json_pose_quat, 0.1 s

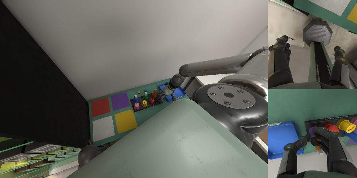R 321 -479 102, 13 11 -99, 26 96 14, 12, tips 0 -14 144, 23 10 145, 0 16 147, -23 10 145. L 211 105 102, 0 0 -100, 0 -100 0, 126, tips 0 76 145, 23 -74 147, 0 -74 147, -23 -74 147. Base. Camera 107 -47 806, 48 -32 -82, -55 -83 0
{"right": {"position": [0.321, -0.479, 0.102], "rotation": [0.059, 0.133, 0.987, 0.063], "gripper": 0.012, "thumb": [0.000, -0.014, 0.144], "index": [0.023, 0.010, 0.145], "middle": [0.000, 0.016, 0.147], "ring": [-0.023, 0.010, 0.145]}, "left": {"position": [0.211, 0.105, 0.102], "rotation": [0.001, -1.000, 0.000, 0.000], "gripper": 0.126, "thumb": [0.000, 0.076, 0.145], "index": [0.023, -0.074, 0.147], "middle": [0.000, -0.074, 0.147], "ring": [-0.023, -0.074, 0.147]}, "base": [0.000, 0.000, 0.000]}

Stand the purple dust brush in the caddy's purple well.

{"right": {"position": [0.337, -0.473, 0.094], "rotation": [0.060, 0.133, 0.987, 0.063], "gripper": 0.000, "thumb": [0.000, -0.010, 0.142], "middle": [0.000, 0.009, 0.145]}}
